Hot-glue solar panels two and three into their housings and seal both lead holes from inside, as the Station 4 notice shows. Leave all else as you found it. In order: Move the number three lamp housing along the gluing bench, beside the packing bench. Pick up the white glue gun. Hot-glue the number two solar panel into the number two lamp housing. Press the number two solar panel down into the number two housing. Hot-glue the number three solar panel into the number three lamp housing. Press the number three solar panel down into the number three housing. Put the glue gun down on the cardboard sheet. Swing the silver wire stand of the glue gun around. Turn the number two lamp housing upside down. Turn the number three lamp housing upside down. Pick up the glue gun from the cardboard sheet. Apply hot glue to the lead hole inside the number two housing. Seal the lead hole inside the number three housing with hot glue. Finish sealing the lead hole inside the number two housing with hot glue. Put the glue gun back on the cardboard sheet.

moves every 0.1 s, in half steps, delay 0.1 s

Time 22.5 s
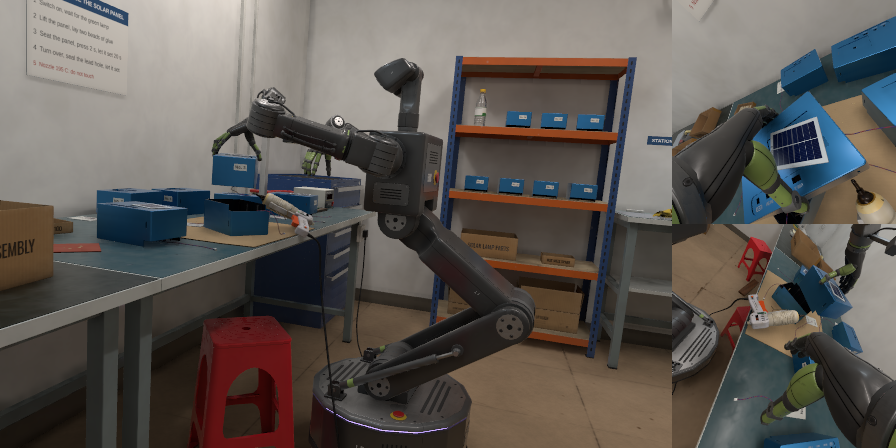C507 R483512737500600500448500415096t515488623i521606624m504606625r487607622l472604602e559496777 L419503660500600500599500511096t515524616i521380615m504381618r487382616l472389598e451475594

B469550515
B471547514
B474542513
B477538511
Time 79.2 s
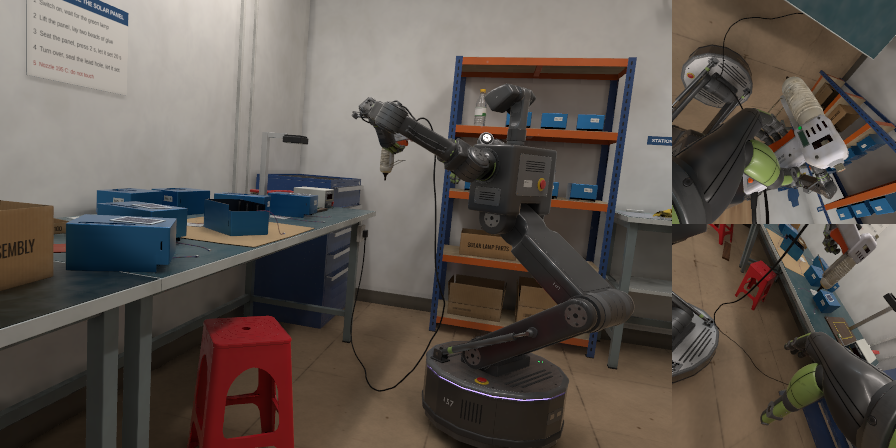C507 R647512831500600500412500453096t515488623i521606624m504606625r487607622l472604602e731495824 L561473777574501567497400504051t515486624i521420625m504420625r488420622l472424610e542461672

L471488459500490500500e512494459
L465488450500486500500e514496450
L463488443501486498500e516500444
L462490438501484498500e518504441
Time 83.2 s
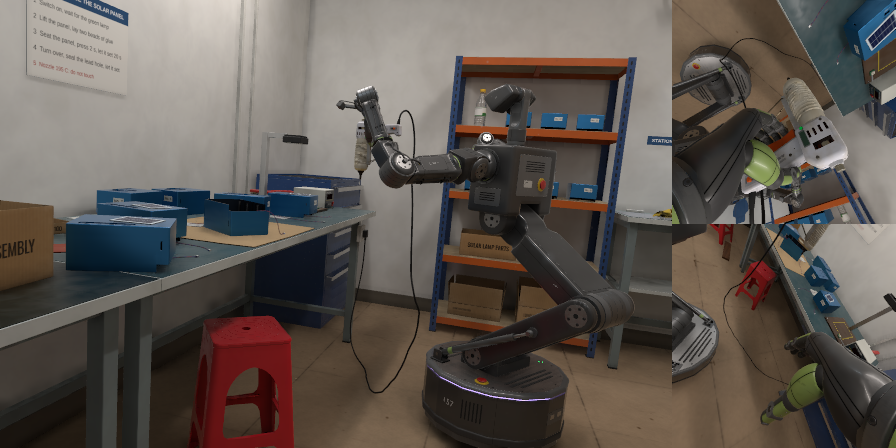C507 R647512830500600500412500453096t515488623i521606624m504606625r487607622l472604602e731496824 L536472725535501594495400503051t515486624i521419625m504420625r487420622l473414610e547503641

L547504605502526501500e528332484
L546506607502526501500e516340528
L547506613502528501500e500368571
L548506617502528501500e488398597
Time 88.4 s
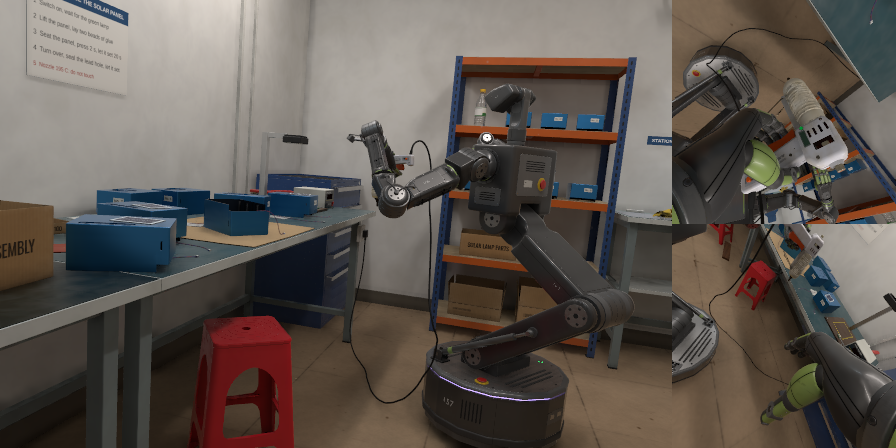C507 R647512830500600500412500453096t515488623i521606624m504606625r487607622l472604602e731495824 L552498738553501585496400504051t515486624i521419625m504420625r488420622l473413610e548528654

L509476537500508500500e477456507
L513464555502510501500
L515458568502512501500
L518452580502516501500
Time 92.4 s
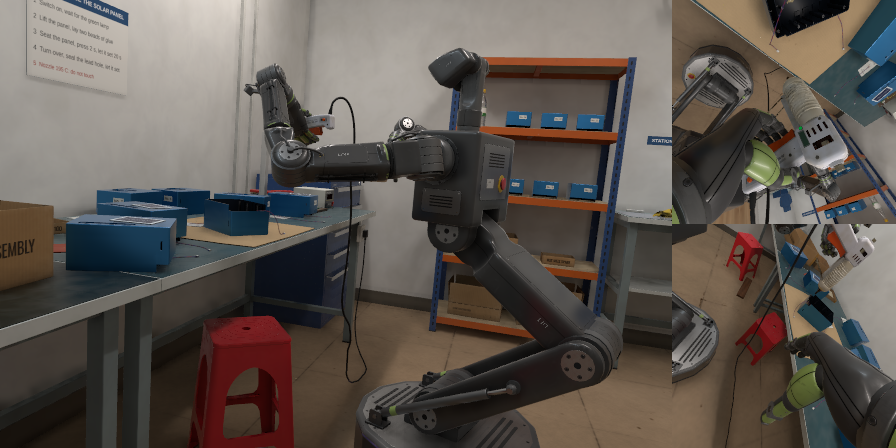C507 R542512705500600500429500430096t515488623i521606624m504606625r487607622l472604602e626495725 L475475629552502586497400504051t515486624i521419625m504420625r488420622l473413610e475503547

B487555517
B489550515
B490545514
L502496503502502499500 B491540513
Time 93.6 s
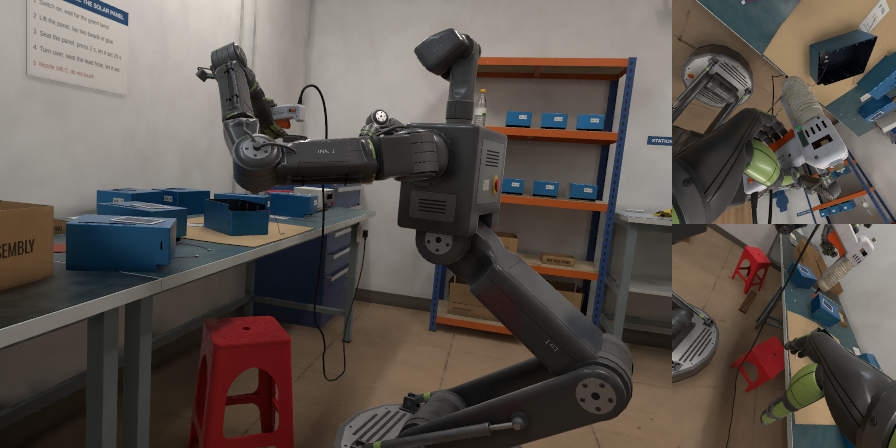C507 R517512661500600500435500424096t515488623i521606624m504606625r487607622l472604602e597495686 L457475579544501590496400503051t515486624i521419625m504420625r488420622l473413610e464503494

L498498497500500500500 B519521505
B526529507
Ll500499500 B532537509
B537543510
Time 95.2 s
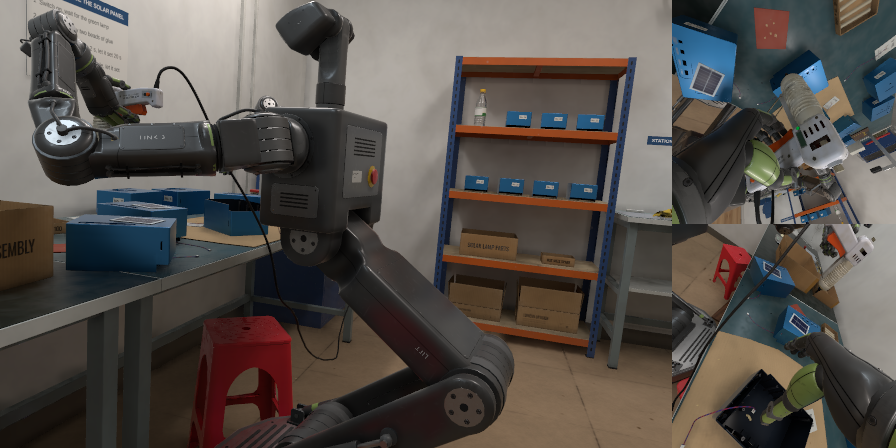C507 R430512624500600500444500417096t515488623i521606624m504606625r487607622l472604602e509495658 L379476537535501594496400503051t514486624i521419625m504420626r486420621l473413610e395503453

hold
hold
hold
hold
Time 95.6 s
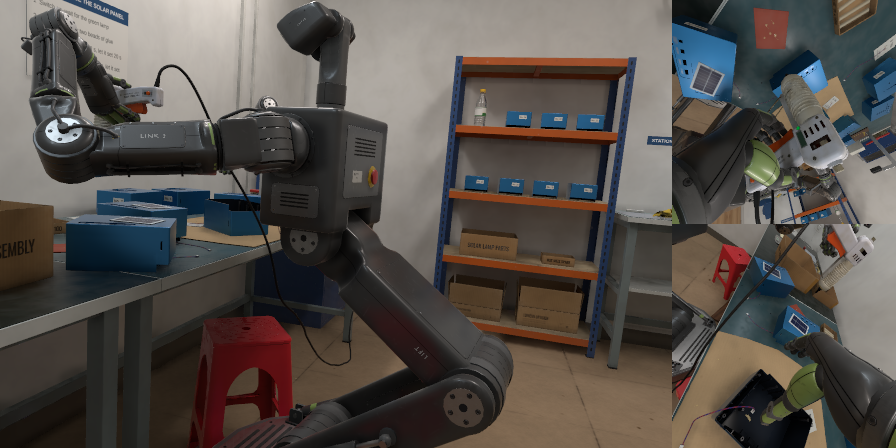C507 R430512625500600500444500417096t515488623i521606624m504606625r487607622l472604602e507495658 L380475538535502594496400503051t514486624i521419625m504420626r486420621l473413610e394503453

L499498498
hold
hold
hold
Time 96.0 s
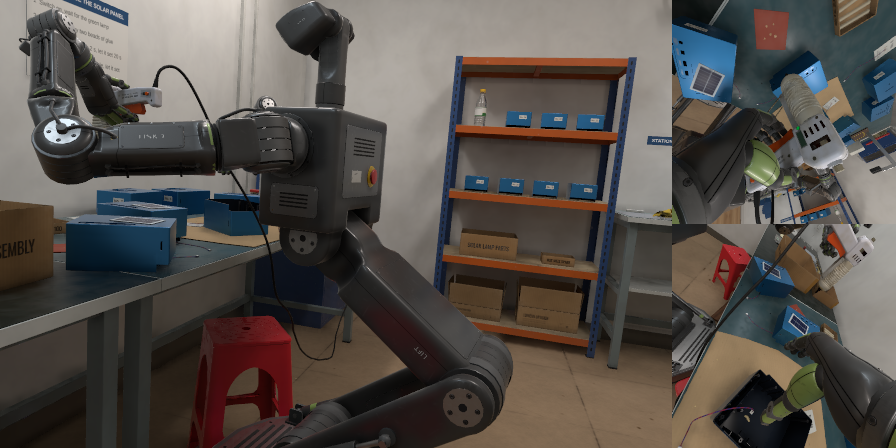C507 R430512625500600500444500417096t515488623i521606624m504606625r487607622l472604602e507495658 L379475538535502594496400503051t514486624i521419625m504420626r486420621l473413610e394503453

hold
hold
hold
hold
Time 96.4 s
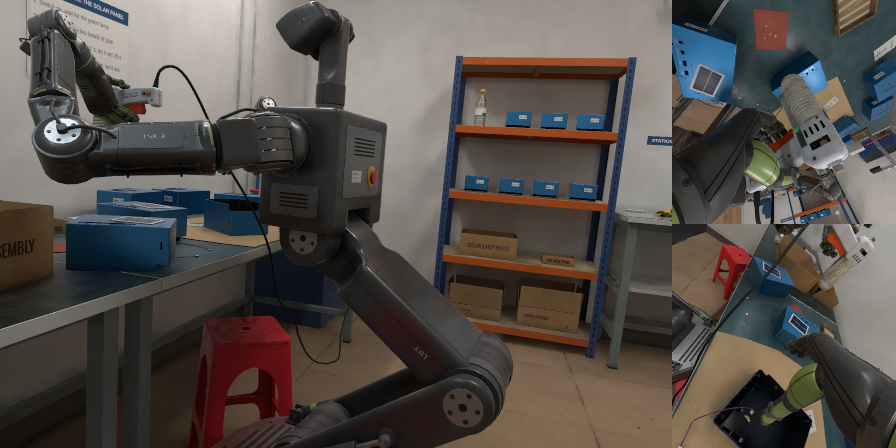C507 R430512625500600500444500417096t515488623i521606624m504606625r487607622l472604602e507495658 L379475538535502594496400503051t514486624i521419625m504420626r486420621l473413610e394503453

hold
Lt501492499m500506499r501502500
Rm500498500
Ri498500500m500481499r500489501l500498501
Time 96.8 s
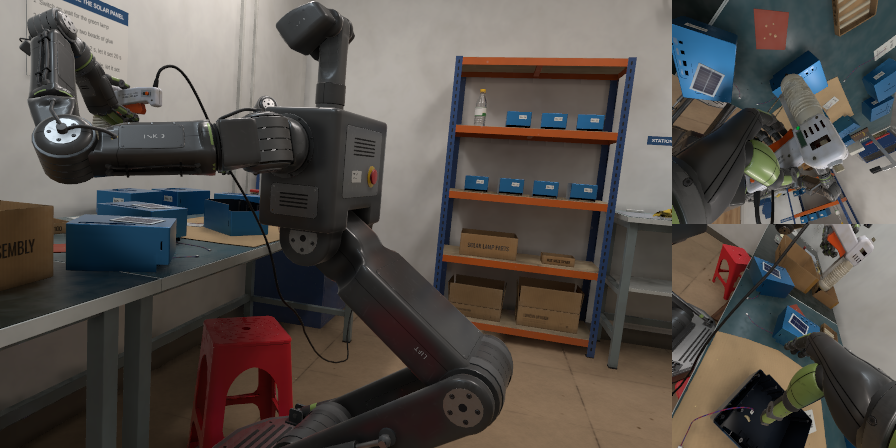C507 R430512625500600500444500417096t515488623i521606624m504606625r487607622l472604602e507495658 L379475538535502594496400503051t515486624i521419625m504420626r487420621l473413610e394503453

Ri496500500m500456485r500458494l502476507
Ri495500500m502444462r502436467l506446496
Rm502458456r503448447l507438468
Ri498500500m502481468r502477454l504461454
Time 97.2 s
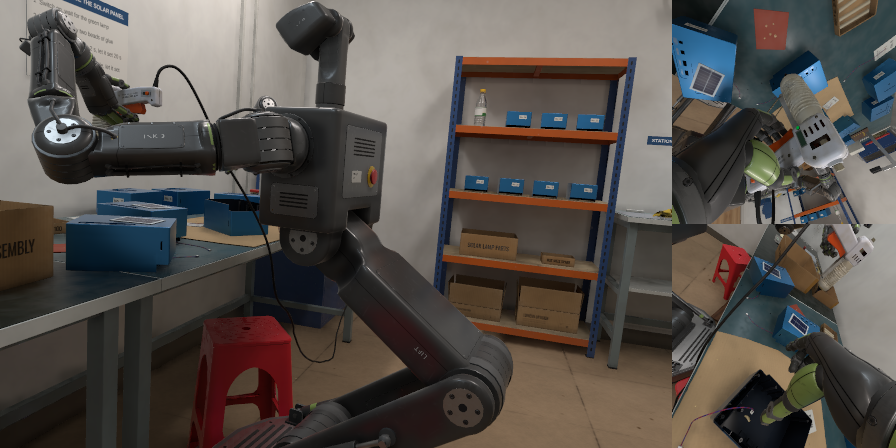C507 R430512625500600500444500417076t515488623i517605624m505553600r488551604l476564606e507495658 L379475538535502594496400503051t515486624i521419625m504420626r487420621l473412610e394503453

Rr501497475l502488462
Rm500499493r500500493
Rm500500495r500500498
R497498493t500509501i500491501r500500498l500500498
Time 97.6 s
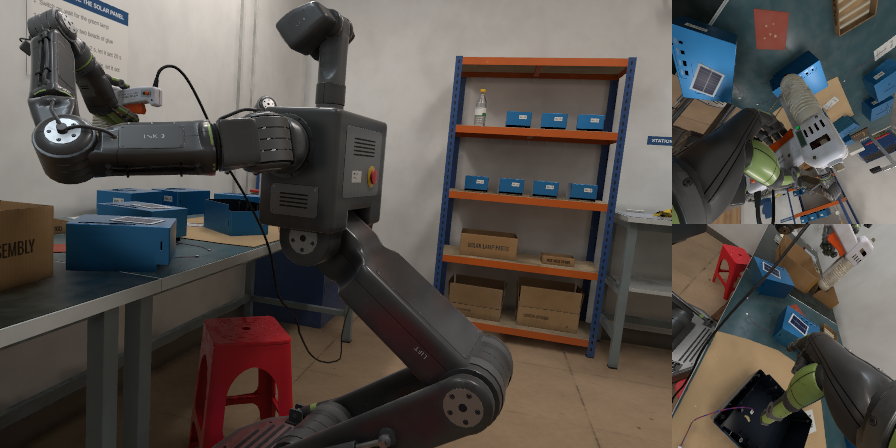C507 R430512625500600500444500417072t515488623i516605624m506543577r490540567l479539561e507495658 L379475538535502594496400503051t515486624i521419625m504420626r487420621l473412610e394503453

R482502475t500512501i500489501r500500499
R462506454500502500500t500513501i500487501
R439510429t500510497i499487491
R426514413502502499500t500510492i499493496
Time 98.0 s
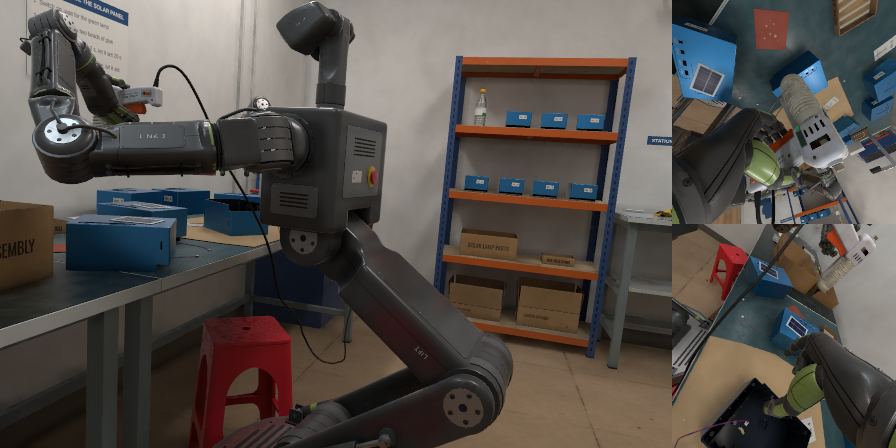C507 R424513618500600500443500418053t515500624i516592625m506544574r490540566l478539560e502496657 L379475538535502594496400503051t515486624i521419625m504420626r487420621l473412610e394503453

R418514405502502499500t500506493i500495492
R418514405500504500500t500503495i500499496e403492465
R418514405t499502499i500498499
R420514405501504502500t499501498i500500498
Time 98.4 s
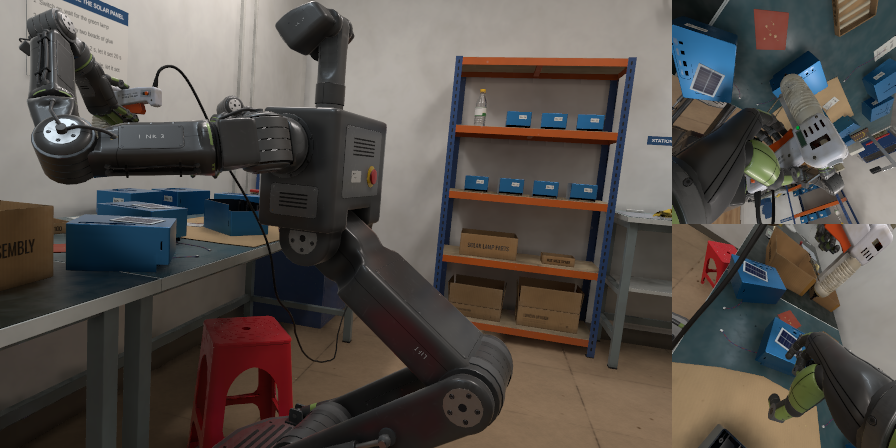C507 R406517598501600501442501419040t515509617i515584617m506544574r490540566l478539560e482496651 L379475538535502594496400503051t515486624i521419625m504420626r487420621l473412609e394503453

R420514405t498501498i500500499
R422520410501504502500t500500498
R432536423
R450552442
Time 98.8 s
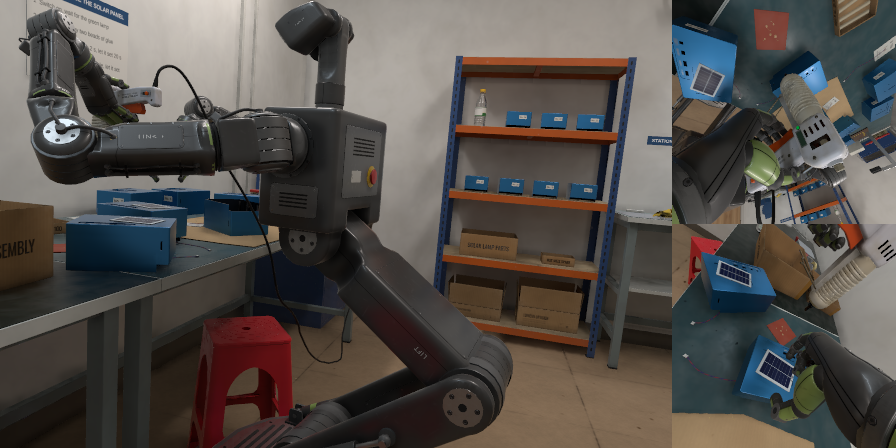C507 R389521579502600501440502420039t514510615i515584616m506544574r490540566l478539560e462496639 L379475537535501594496400503051t515486624i521419625m504420626r487420621l473411609e394503453

R473556470e479520479
R495548494
R503524503
hold
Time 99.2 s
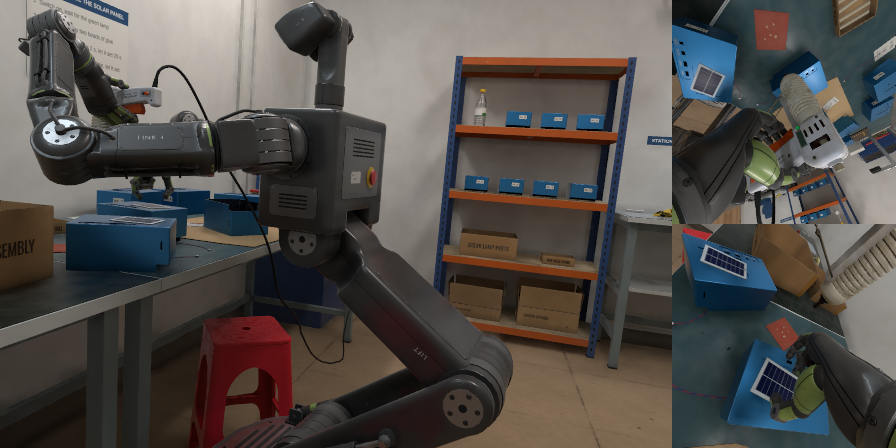C507 R383532573501600501440502420039t515510615i515584616m506544574r490540566l478539560e456499633 L379475537535501594496400503051t515486624i521419625m504420626r487420621l473411609e394503453

hold
hold
hold
hold
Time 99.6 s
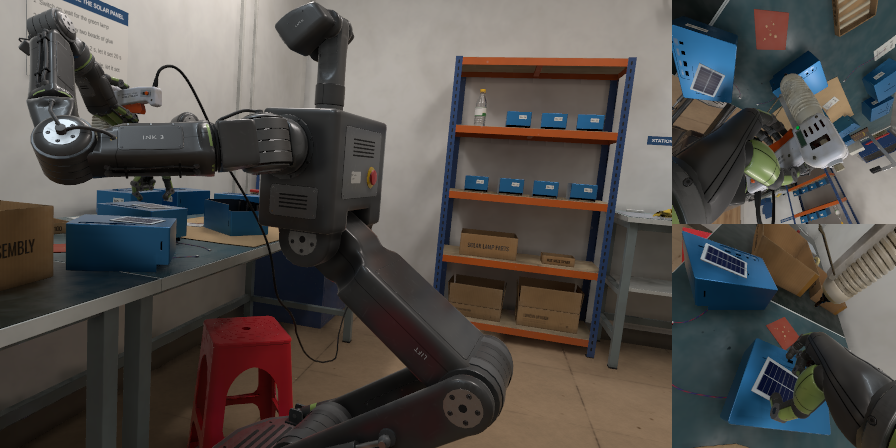C507 R383532573501600501440501420039t515510615i515584616m506544574r490540566l478539560e456500634 L379475537535501594496400503051t515486624i521419625m504420626r487420621l473411609e394503453

hold
hold
R503498503
hold
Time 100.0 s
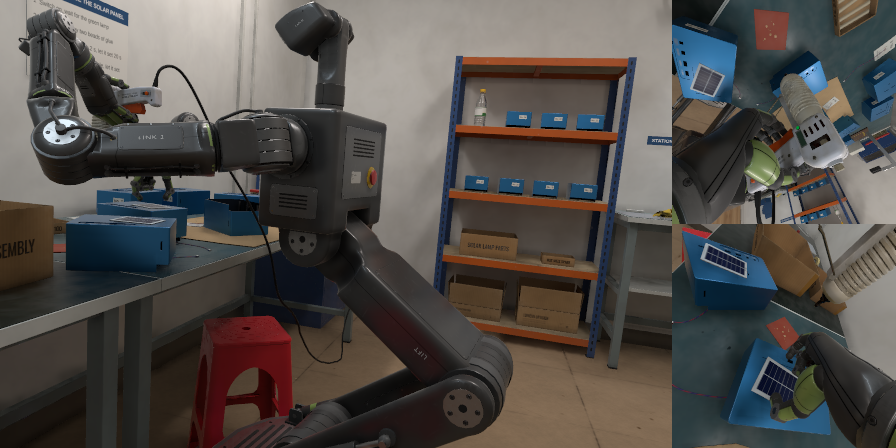C507 R383532573501600501440501420039t515510615i515584616m506544574r490540566l478539560e456500634 L379475537535501594496400503051t515486624i521419625m504420626r487420621l473411609e394503453

hold
R503496501
hold
hold
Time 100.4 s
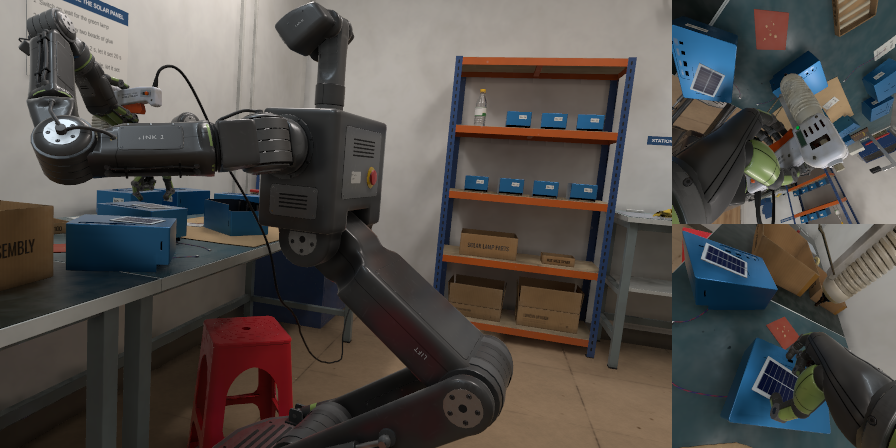C507 R383532573501600501440501420039t515510615i515584616m506544574r490540566l478539560e457500634 L379475537535501594496400503051t515486624i521419625m504420626r487420621l473411609e394503453

hold
hold
R503498501
Lt499493499m499506498r501502500
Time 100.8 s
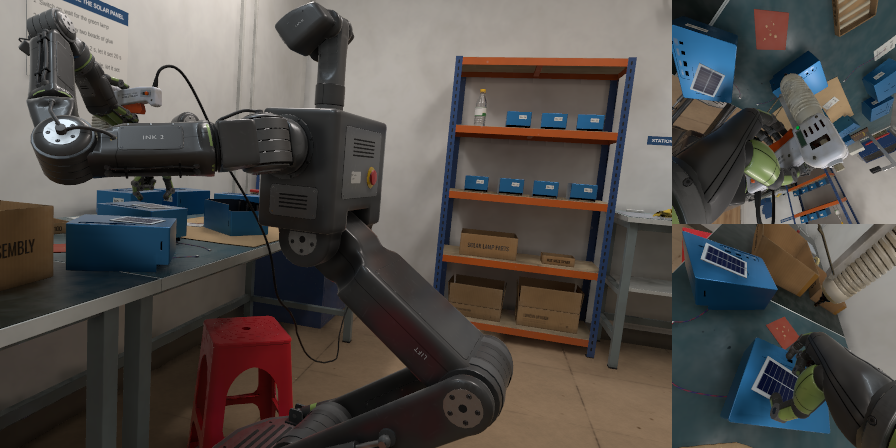C507 R383532573501600501440501420039t515510615i515584616m506544574r490540566l478539560e457500634 L379475537535501594496400503051t515486624i521419625m504420626r487420621l473411609e394503453

hold
hold
hold
hold
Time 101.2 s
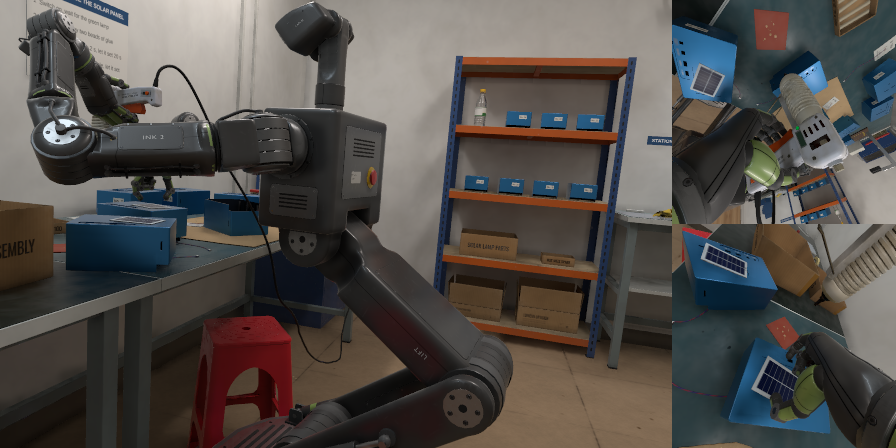C507 R383532573501600501440501420039t515510615i515584616m506544574r490540566l478539560e457500634 L379475537535501594496400503051t515486624i521419625m503420625r488420622l473411609e394503453

R501500502
R497508508501502502500
R495516513
R496518511
R500516504
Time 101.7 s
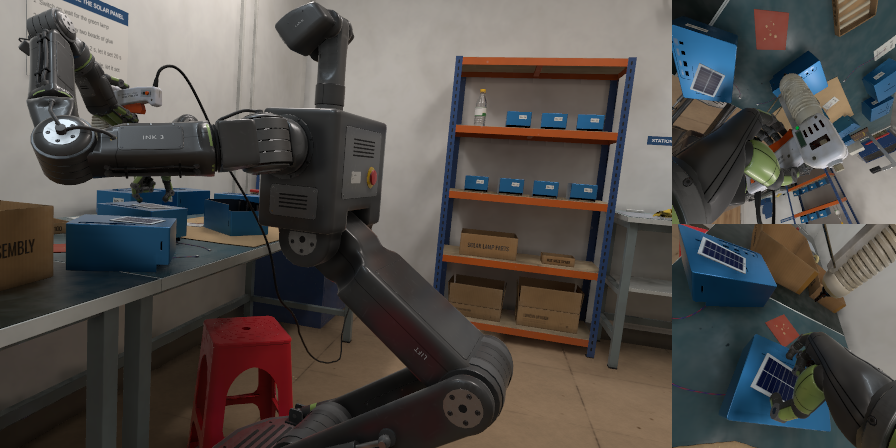C507 R382534575500600502439501421039t515510615i515584616m506544574r490540566l478539560e457501634 L379475537535501594496400503051t515486624i521419625m503420625r488420622l473411609e394503453

R503512501
R504508500
R503506501500502500500
R503506501
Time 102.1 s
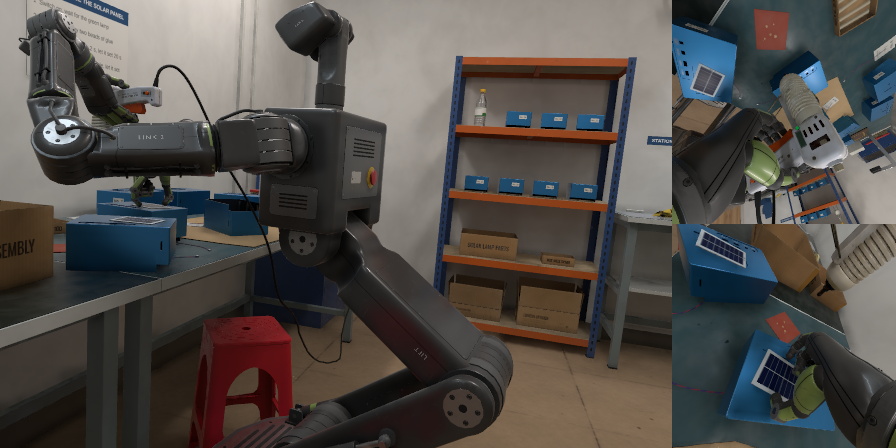C507 R382537575500600501439501421039t514510615i515584615m506544574r490540566l478539560e457503634 L379475537535501594496400503051t515486624i521419625m503420625r488420622l473411609e394503453

Rt501500500
hold
Rt501503496i500495493
R503508501t502505493i501495493
R503508501t501505493i501495493
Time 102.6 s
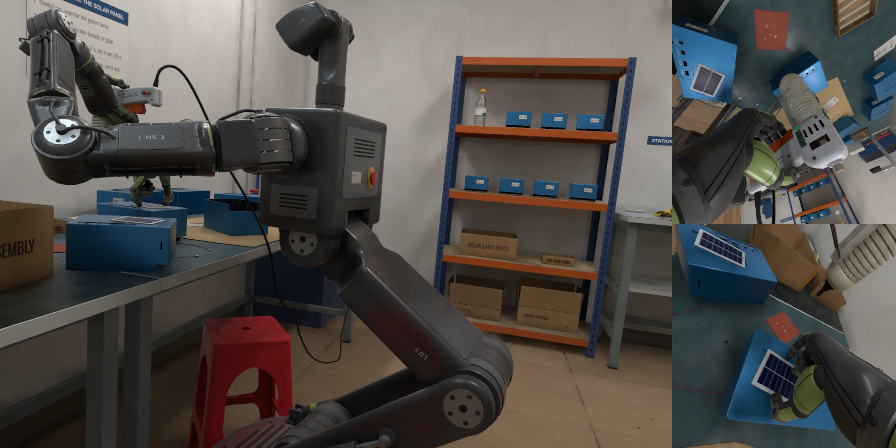C507 R382537575500600501438501421038t515511614i515583614m506544574r490540566l478539560e457503634 L379475537535501594496400503051t515486624i521419625m503420625r488420622l473411609e394503453

R504504500t500502498i500499500
R504502500t499502502i500496501m500500499r500500499l501500499
R502502499t499503502i501493501m500500497r500500497l501500497
hold
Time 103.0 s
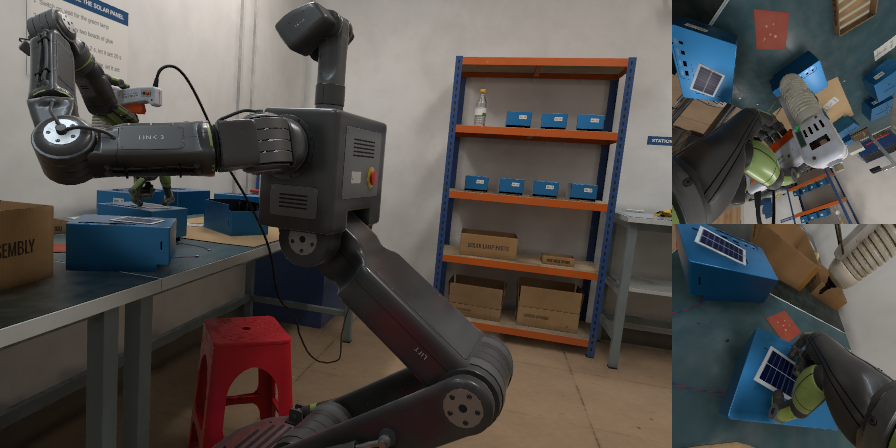C507 R382538575500600501438501421035t516513610i515582609m506544574r490540566l478539560e458503634 L379475538535501594496400503051t515486624i521419625m503420625r488420622l473411609e394503453

Rt500504501m500500497r500500497l501500497
R503504503m500500497r500500497l501500497
hold
Rt499505501m500500497r500500497l500500498
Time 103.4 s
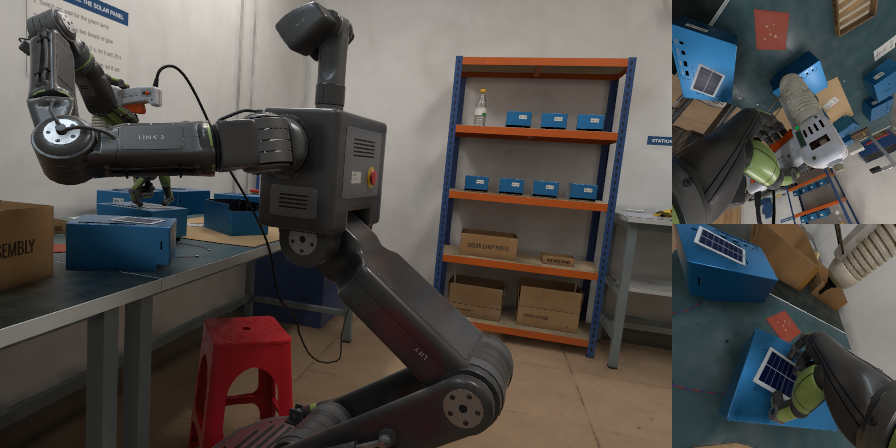C507 R382538575500600502438501421035t516512611i516581610m506544570r490540562l479539556e457503634 L379475537535501594496400503051t515486624i521419625m503420625r488420622l473411609e394503453

hold
R503498501m500500497r500501498l500501498
R503490501500498500500 L506498499
R501486502498492501500m500501497r500501498 L520506500506504499500
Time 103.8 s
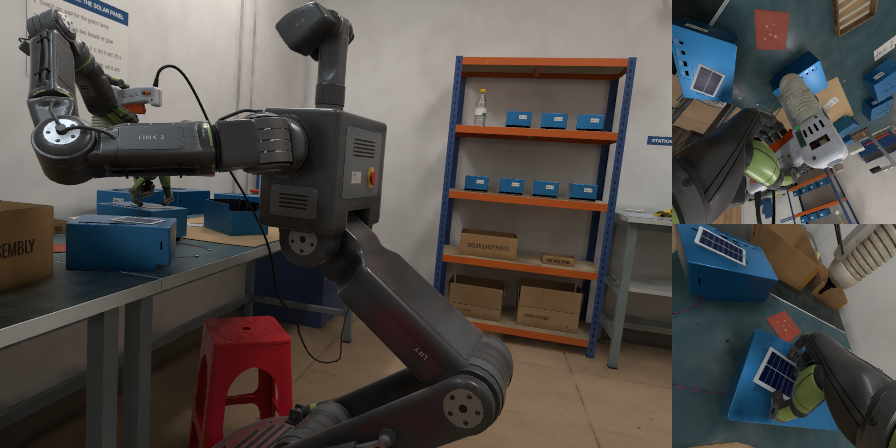C507 R382538575500600502438502421035t515512611i516581610m506544567r490540559l479540554e457503634 L379475537535501594496400503051t515486624i521419625m503420625r488420622l473411609e394503453

R499484503498482501500 L539518498513506501500
R495484502500472500500r499501499l500501499 L561534499522510501500
R489482505500468500500 L575546501527512501500
R476486511500474500500 L572550518524512500500
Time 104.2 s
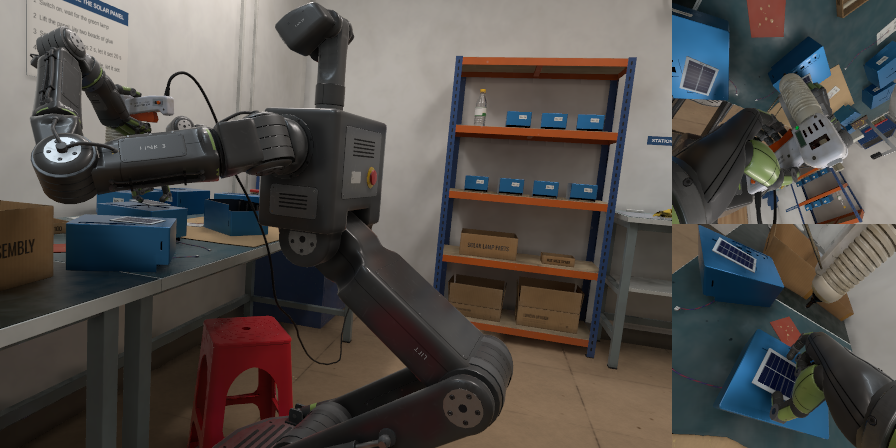C507 R381535576500600502451501413036t515512612i516580610m506545564r490541558l479541552e455502632 L389481537540491591496400492051t515486624i521419625m503420625r488420622l473411609e397510448

R466494517500484500500 L558546535518510501500
R459502521 L537536549509506500500
R455504522 L524528553
R460504518 L515520548
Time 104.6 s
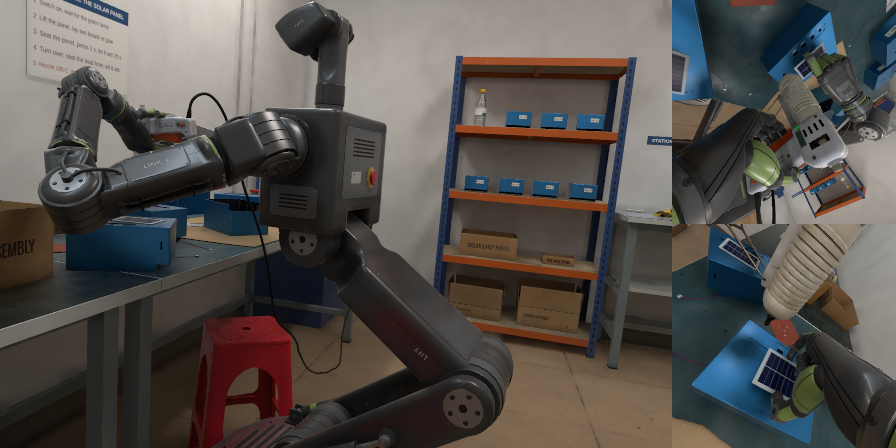C507 R373535579501600501460502408036t515512612i516580610m506545564r490541558l478541552e450501625 L399490545545482588496402482051t515486624i521419625m503420625r488420622l473411609e402522445

R467502515 L511514539
R483500510t501506499r500501499 L506506524
R495498504 L504500509502500499500
hold
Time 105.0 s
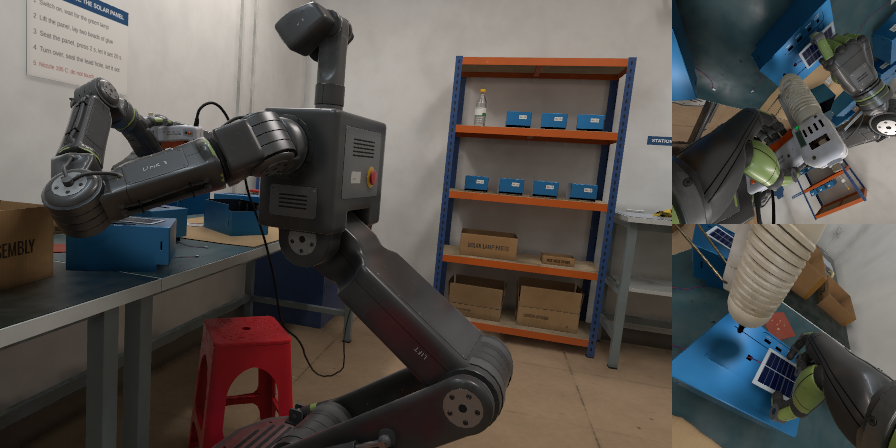C507 R367536582501600502460502408035t515512612i516580610m506545564r490542557l478541552e445500619 L400494552545482587496402482051t515486624i521419625m503420625r488420622l473411609e401524451

hold
hold
hold
Lt500492499m501506499r499501500
